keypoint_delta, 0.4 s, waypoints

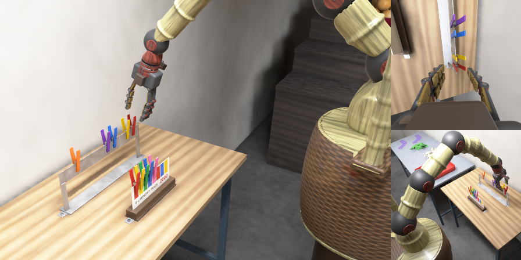R -196 584 1270, -29 94 16, -82 -33 47, 64. Camera 819, 1 46 89, 100 -3 0

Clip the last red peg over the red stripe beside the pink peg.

R493531519497501502497499502
